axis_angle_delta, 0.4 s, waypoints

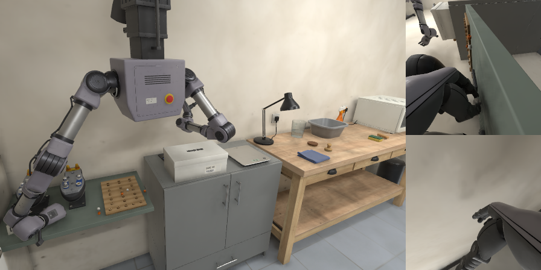R 237 -423 530, 2 -73 68, 82 40 41, 96, tips 15 -12 123, 26 105 124, 5 106 125, -16 106 122, -40 102 103. L 188 442 17, 86 -4 -50, -6 98 -18, 4, tips 14 -33 124, 22 -60 125, 5 -44 68, -11 -41 61, -27 -38 55. Base. Camera -1000 482 813, 73 -59 -34, -62 -78 3

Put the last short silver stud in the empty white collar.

right position: 0.0 0.0 0.0
left position: -5.1 -1.4 0.0; rotation: 0.01 0.01 -1.00 3.5; gripper: 0.0; thumb: 0.1 -0.5 -0.1; index: -0.1 0.5 -0.1; middle: 0.0 0.0 0.0; ring: 0.0 0.0 0.0; little: 0.0 0.0 0.0
